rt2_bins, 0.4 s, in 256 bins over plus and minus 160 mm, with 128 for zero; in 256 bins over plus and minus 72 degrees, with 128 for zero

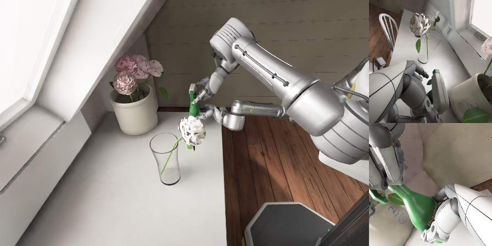R 706 50 106, 76 60 -24, 62 -79 0, 77, tips 12 7 134, 25 103 138, 7 98 135, -11 99 131. L 700 54 232, 74 35 -57, 59 -75 31, 73, tips 9 10 133, 17 -112 134, 6 -47 80, -11 -43 71. Camera 101 659 755, 58 -50 -64, -70 -72 -7

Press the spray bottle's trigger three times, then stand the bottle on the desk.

0 128 128 128 128 128 128 102 128 128 128 128 128 128 128 128 128 128 127 128 128 128 128 128 128 128 75 128 128 128 128 128 128 128 128 128 128 128 128
